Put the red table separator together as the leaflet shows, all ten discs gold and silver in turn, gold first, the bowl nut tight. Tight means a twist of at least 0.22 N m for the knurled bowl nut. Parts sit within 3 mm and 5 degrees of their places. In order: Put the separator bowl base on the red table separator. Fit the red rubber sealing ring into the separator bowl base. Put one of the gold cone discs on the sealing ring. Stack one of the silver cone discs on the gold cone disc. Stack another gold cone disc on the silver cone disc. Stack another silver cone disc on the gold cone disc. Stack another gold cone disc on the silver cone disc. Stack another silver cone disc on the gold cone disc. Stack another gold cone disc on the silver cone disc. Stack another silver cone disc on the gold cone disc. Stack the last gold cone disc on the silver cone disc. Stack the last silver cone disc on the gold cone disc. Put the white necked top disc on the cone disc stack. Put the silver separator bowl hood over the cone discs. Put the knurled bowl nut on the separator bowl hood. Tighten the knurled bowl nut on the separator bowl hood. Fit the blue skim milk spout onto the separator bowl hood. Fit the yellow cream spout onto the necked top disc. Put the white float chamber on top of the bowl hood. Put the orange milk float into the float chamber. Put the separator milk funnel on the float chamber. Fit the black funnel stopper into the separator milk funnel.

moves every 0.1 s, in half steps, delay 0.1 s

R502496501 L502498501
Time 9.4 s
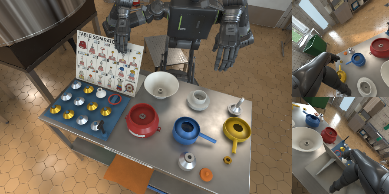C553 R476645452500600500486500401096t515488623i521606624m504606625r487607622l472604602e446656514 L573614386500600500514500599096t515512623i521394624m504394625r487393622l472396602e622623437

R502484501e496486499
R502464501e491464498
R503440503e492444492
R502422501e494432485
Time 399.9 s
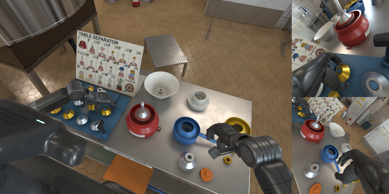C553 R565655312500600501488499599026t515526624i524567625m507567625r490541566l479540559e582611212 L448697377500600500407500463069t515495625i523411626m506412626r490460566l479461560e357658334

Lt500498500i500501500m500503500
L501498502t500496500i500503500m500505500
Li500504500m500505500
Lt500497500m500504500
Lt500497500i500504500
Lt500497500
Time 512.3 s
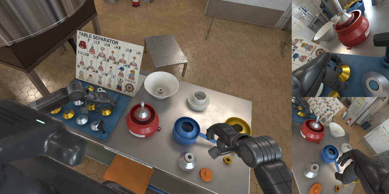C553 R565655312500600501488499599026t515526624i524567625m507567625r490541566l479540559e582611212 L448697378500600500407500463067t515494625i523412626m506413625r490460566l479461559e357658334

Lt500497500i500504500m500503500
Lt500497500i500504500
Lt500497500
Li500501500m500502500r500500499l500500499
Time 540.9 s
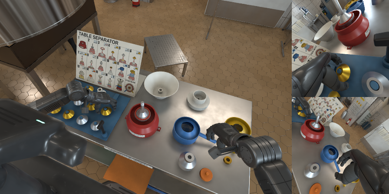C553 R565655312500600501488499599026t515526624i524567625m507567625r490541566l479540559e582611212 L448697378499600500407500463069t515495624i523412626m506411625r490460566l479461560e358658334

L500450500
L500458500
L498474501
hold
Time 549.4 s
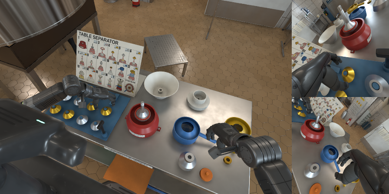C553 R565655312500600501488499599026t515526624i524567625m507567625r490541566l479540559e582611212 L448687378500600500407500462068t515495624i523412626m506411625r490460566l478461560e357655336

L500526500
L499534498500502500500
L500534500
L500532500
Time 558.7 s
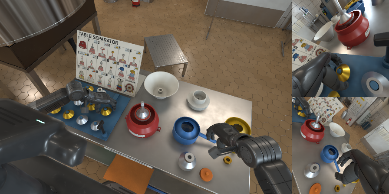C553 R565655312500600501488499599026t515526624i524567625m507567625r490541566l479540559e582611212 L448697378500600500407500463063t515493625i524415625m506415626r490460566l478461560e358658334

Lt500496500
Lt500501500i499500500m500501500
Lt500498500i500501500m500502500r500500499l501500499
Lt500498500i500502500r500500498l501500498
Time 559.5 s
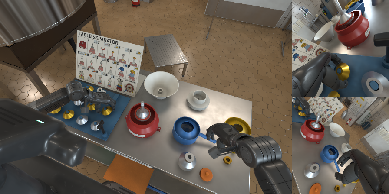C553 R565655312500600501488499599026t515526624i524567625m507567625r490541566l479540559e582611212 L448697378500600500407500463054t515489625i523419625m506419626r490460566l479461560e358658334

hold
hold
Lt500505500i500494500m500494500
Lt500507500i500492500m500492500
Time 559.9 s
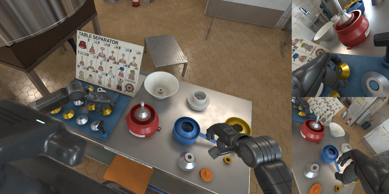C553 R565655312500600501488499599026t515526624i524567625m507567625r490541566l479540559e582611212 L448697378500600500407500463054t515488625i523419625m506419626r490460566l479461560e358658334

hold
hold
hold
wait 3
L500478500
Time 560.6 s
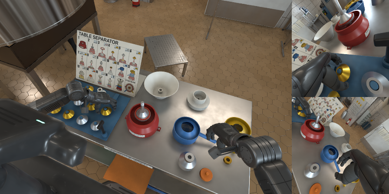C553 R565655312500600501488499599026t515526624i524567625m507567625r490541566l479540559e582611212 L448697378500600500407500463068t515495625i523411625m506411626r490460566l479461560e358658334

L499456498
L498448501
L498458501
L498474501
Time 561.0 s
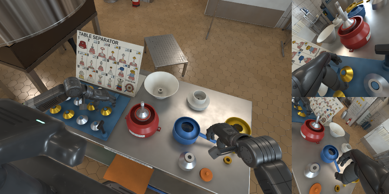C553 R565655312500600501488499599026t515526624i524567625m507567625r490541566l479540559e582611212 L448689378500600500407500463068t515495625i523411625m506411626r490460566l479461560e357656335

hold
hold
hold
L500512500
L500524500
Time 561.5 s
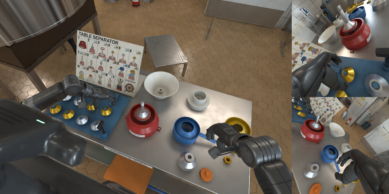C553 R565655312500600501488499599026t515526624i524567625m507567625r490541566l479540559e582611212 L448687378500600500407500463068t515495625i523411625m506411626r490460566l479461560e357655336

L500534500
L498534501500498500500
L500532500
L499526498
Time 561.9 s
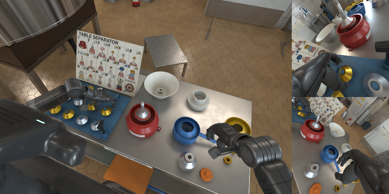C553 R565655312500600501488499599026t515526624i524567625m507567625r490541566l479540559e582611212 L448694378500600500407500463068t515495625i523411625m506411626r490460566l479461560e357657335

hold
L498504501
hold
hold
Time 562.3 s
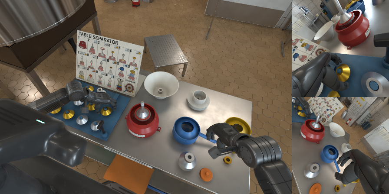C553 R565655312500600501488499599026t515526624i524567625m507567625r490541566l479540559e582611212 L448697378500600500407500462068t515495625i523411625m506411626r490460566l479461560e357658334

Lt500498500i500502500m500503500
L500498500t500496500i500505500m500505500
Lt500496500m500505500
Lt500496500i500505500m500505500
Lt500496500
Lt500499500i500501500m500501500
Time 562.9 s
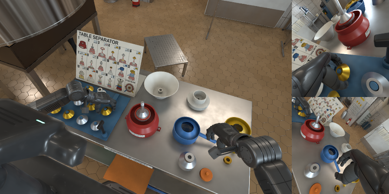C553 R565655312500600501488499599026t515526624i524567625m507567625r490541566l479540559e582611212 L448697378500600500407500462059t515491625i523417625m506417626r490460566l479461560e358658334

Lt500498500i500501500m500502500r500500498l500500498
Lm500501500r500499500l501500500
Lt500498500i500502500m500502500r500500499
Lt500499500i501500500m500499500r500500501l500500501
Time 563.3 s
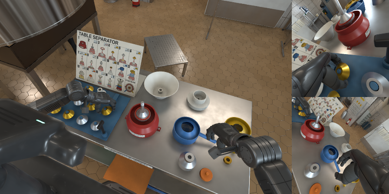C553 R565655312500600501488499599026t515526624i524567625m507567625r490541566l479540559e582611212 L448697378500600500407500462055t515489625i523418625m506419626r490460565l479461559e358658334

hold
Li500499500
hold
hold
Lt500506500i500494500m500495500
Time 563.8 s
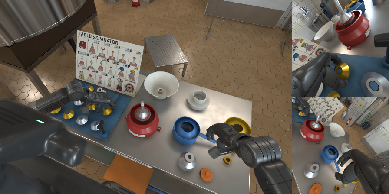C553 R565655312500600501488499599026t515526624i524567625m507567625r490541566l479540559e582611212 L448697378500600500407500462054t515488625i524419625m506418626r490460566l479461560e358658334

Lt500507500i500493500m500493500
hold
hold
Li500499500
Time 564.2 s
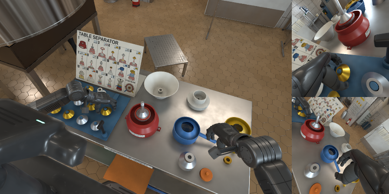C553 R565655312500600501488499599026t515526624i524567625m507567625r490541566l479540559e582611212 L448697378500600500407500462068t515495625i524411626m506412626r490460566l479461560e358658334

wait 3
L500478500
L500456500
L498450501
L497458499
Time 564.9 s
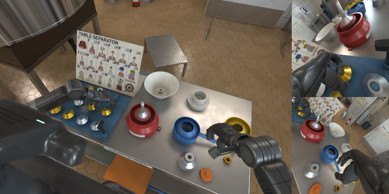C553 R565655312500600501488499599026t515526624i524567625m507567625r490541566l479540559e582611212 L448693378500600500407500462068t515495625i524411626m506412626r490460566l479461560e358657335

L498474501
L498490501
hold
hold
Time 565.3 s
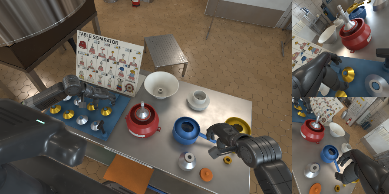C553 R565655312500600501488499599026t515526624i524567625m507567625r490541566l479540559e582611212 L448687378500600500407500462068t515495625i524411626m506412626r490460566l479461560e357655336

L500512500
L500524500
L500534500
L500536500499500498500
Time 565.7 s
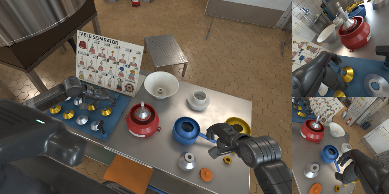C553 R565655312500600501488499599026t515526624i524567625m507567625r490541566l479540559e582611212 L448691378500600500407500462068t515495625i524411626m506412626r490460566l479461560e357656336

L500532500
L499524498
L497514499
L498504501
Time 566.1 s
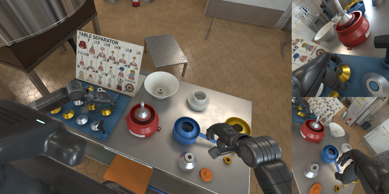C553 R565655312500600501488499599026t515526624i524567625m507567625r490541566l479540559e582611212 L448697377500600499407500463068t515495625i524411626m506412626r490460566l479461560e358658334

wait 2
Lt500498500i500502500m500503500
L500498500t500496500i500504500m500505500
Lt500496500i500504500m500505500
Lt500496500i500504500m500504500
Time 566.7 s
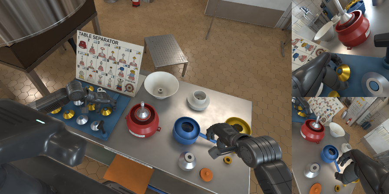C553 R565655312500600501488499599026t515526624i524567625m507567625r490541566l479540559e582611212 L448697378500600500407500462063t515492625i524414626m506415626r490460566l479461560e357658334

Lt500496500i500504500
Lt500499500i500501500
Lt500498500i500501500m500502500r500500498l500500498
Lt500499500m500501500r499500500l501500500
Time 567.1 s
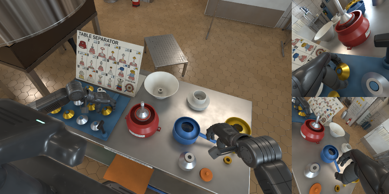C553 R565655312500600501488499599026t515526624i524567625m507567625r490541566l479540559e582611212 L448697378500600500407500462056t515489625i524418626m506418626r490460566l478461560e357658334

Lt500498500i500502500m500502500r500500499l501500499
Li500501500m500500499r500500501l500500501
hold
Lm500499500
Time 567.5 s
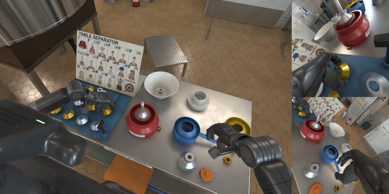C553 R565655312500600501488499599026t515526624i524567625m507567625r490541566l479540559e582611212 L448697378500600500407500462053t515488625i524419626m506420625r490460566l479461559e357658334

hold
hold
Lt500506500i500494500m500494500
Lt500508500i500492500m500492500
Lm500494500
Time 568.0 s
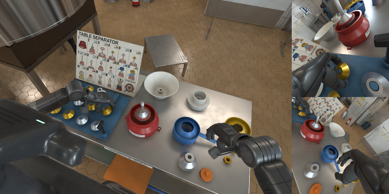C553 R565655312500600501488499599026t515526624i524567625m507567625r490541566l479540559e582611212 L448697378500600500407500462054t515488625i524419626m506418625r490460566l478461560e357658334

hold
hold
hold
L500478500
L500456500
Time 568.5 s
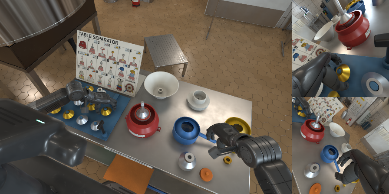C553 R565655312500600501488499599026t515526624i524567625m507567625r490541566l479540559e582611212 L448697378500600500407500462069t515495625i524411626m506411625r490460566l478461560e357658334

L498450501
L497458499
L498474501
hold
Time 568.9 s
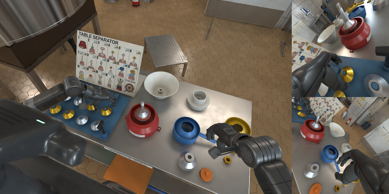C553 R565655312500600501488499599026t515526624i524567625m507567625r490541566l479540559e582611212 L448688377500600500407500462069t515495625i524411626m506411625r490460566l478461560e357656336

hold
hold
hold
L500512500
L500524500
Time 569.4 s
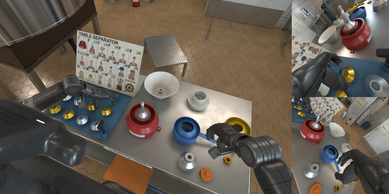C553 R565655312500600501488499599026t515526624i524567625m507567625r490541566l479540559e582611212 L448687378500600500407500462069t515495625i524411626m506411625r490460566l478461560e357655336

L499534498
L498536501
L498530501501502502500
L499524498
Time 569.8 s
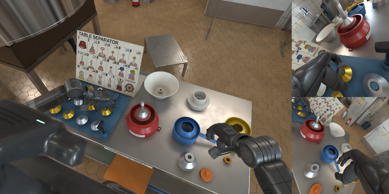C553 R565655312500600501488499599026t515526624i524567625m507567625r490541566l479540559e582611212 L448694378500600500407500462069t515495625i524411626m506411625r490460566l478461560e357657334

L499514498
hold
hold
hold
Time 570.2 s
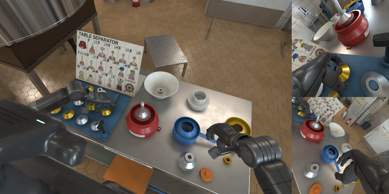C553 R565655312500600501488499599026t515526624i524567625m507567625r490541566l479540559e582611212 L448697377499600500407499463069t515495625i524411626m506411625r490460566l478461560e358658334

L499498503t500496500i500504500m500505500
hold
Lt500496500i500504500m500505500
Lt500496500i500504500m500503500
Li500504500
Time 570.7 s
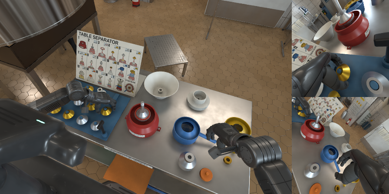C553 R565655312500600501488499599026t515526624i524567625m507567625r490541566l479540559e582611212 L448697378499600500407499463061t516492625i524415626m506417625r490460566l478461560e358658334

Lt499500500i500500499
Lt500498500i500501500m500502500r500500499l501500499
Lt500499500m500501500r500499500l501500500
Lt500501500r500500501
